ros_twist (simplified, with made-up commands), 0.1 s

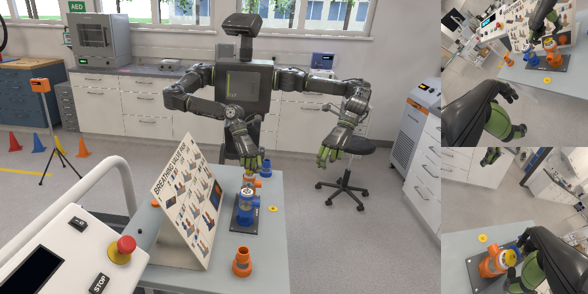R 548 82 154, 2 -1 -100, 78 63 1, 27, tips 16 18 106, 16 76 108, 6 44 73, -10 40 65, -21 39 59. L 520 360 206, -1 0 -100, -78 62 1, 52, tips 15 -13 124, 24 -80 126, 6 -80 125, -10 -40 66, -22 -40 59. Base. Camera 1497 114 692, -89 -14 -43, -16 99 3

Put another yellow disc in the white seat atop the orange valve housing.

right_twist: {linear: {x: -0.002, y: 0.006, z: 0.008}, angular: {x: 0.00, y: 0.00, z: 0.00}}
right_gripper: {position: 0.027}
right_thumb: {thumb_x: 0.000, thumb_y: 0.000, thumb_z: 0.000}
right_index: {index_x: 0.000, index_y: 0.000, index_z: 0.000}
right_middle: {middle_x: 0.000, middle_y: 0.000, middle_z: 0.000}
right_ring: {ring_x: 0.000, ring_y: 0.000, ring_z: 0.000}
right_little: {little_x: 0.000, little_y: 0.000, little_z: 0.000}
left_twist: {linear: {x: 0.000, y: 0.000, z: 0.000}, angular: {x: 0.00, y: 0.00, z: 0.00}}
left_gripper: {position: 0.052}
left_thumb: {thumb_x: 0.000, thumb_y: 0.000, thumb_z: 0.000}
left_index: {index_x: 0.000, index_y: 0.000, index_z: 0.000}
left_middle: {middle_x: 0.000, middle_y: 0.000, middle_z: 0.000}
left_ring: {ring_x: 0.000, ring_y: 0.000, ring_z: 0.000}
left_little: {little_x: 0.000, little_y: 0.000, little_z: 0.000}
cmd_vel: {linear: {x: 0.000, y: 0.000}, angular: {z: 0.00}}
